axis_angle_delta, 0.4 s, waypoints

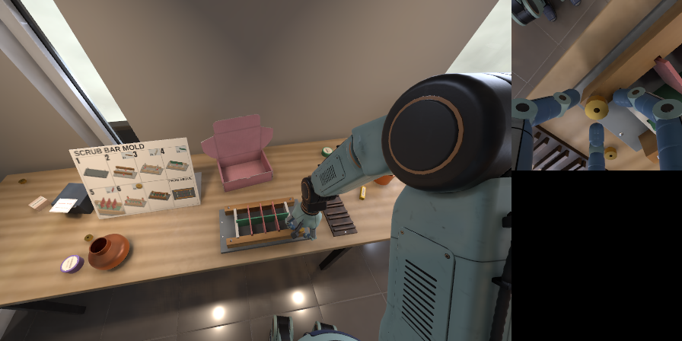R 359 94 73, 0 0 -100, 85 53 0, 43, tips 0 -29 147, 25 15 147, -26 15 147. Base. Head 8 50. Camera 49 221 746, 64 9 -77, 14 -99 0

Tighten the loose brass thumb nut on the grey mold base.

position: 0.0 0.0 0.0; rotation: 0.00 0.00 1.00 50.3; gripper: 4.3; thumb: 0.0 0.1 0.0; index: -0.1 0.0 0.0; middle: 0.0 0.0 0.0
